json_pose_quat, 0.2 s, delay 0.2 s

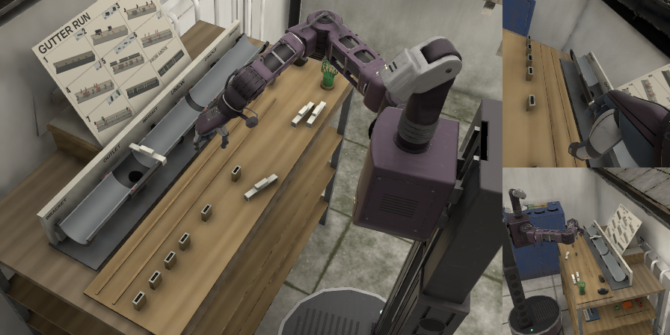R 496 -91 152, 0 0 -100, 88 48 0, 33, tips 13 8 104, 13 70 106, 5 37 62, -8 34 56, -18 33 50. Base. Camera 150 750 1116, 18 -63 -75, -96 -29 2
{"arm": {"position": [0.496, -0.091, 0.152], "rotation": [0.002, 0.508, 0.861, 0.000], "gripper": 0.033, "thumb": [0.013, 0.008, 0.104], "index": [0.013, 0.070, 0.106], "middle": [0.005, 0.037, 0.062], "ring": [-0.008, 0.034, 0.056], "little": [-0.018, 0.033, 0.050]}, "base": [0.000, 0.000, 0.000]}

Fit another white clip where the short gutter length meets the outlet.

{"arm": {"position": [0.422, -0.101, 0.121], "rotation": [0.001, 0.374, 0.927, -0.001], "middle": [0.005, 0.037, 0.063], "ring": [-0.009, 0.034, 0.056]}}
